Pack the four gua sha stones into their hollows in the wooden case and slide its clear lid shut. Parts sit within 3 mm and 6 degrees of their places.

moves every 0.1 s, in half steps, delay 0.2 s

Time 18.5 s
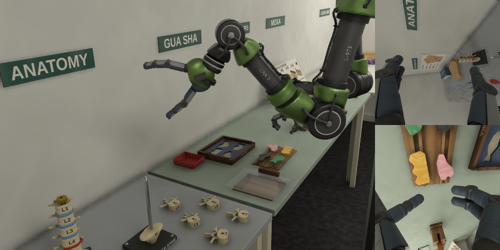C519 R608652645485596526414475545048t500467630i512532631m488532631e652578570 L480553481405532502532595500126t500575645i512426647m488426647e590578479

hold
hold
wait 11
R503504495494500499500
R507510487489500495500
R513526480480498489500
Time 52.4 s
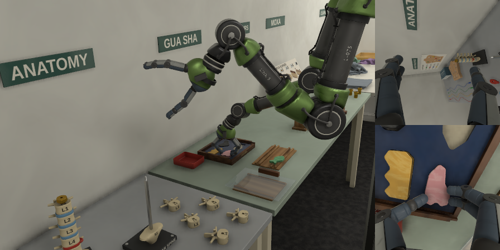C519 R537674634500600500596500472033t500475629i512524631m488526631e622577594 L480553481405532502532595500126t500575645i512426647m488426647e590578479

R500502500
R502500500
hold
hold
hold
Rt500509496i500493497m500493498
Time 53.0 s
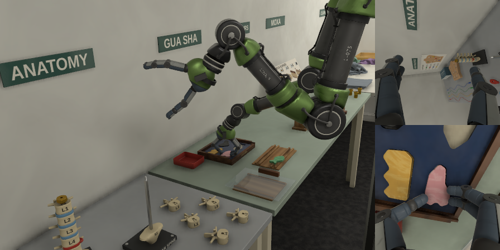C519 R537674634500600500596500472033t500475629i512524631m488526631e621577595 L480553481405532502532595500126t500575645i512426647m488426647e590578479

Rt500503498i500498499m500498499
R502496499t500499500i500501500m500501500
R502494499t500498500i500502500m500502500
R502490499500498500500t500496500i500504500m500504500
R504484499500496500500t500493501i500507500m500506501
R511474496500490500500m500504500
R522464495500482500500
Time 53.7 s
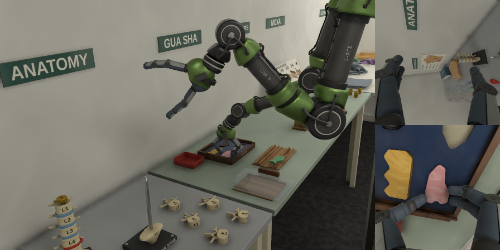C519 R537673634500600500596500473041t500471629i512528631m488530631e622577594 L480553481405532502532595500126t500575645i512426647m488426647e590578479

R539458491500468500500
R555458486500454500500
R575462478500436500500
R588466473500420500500
R599472470500406500500
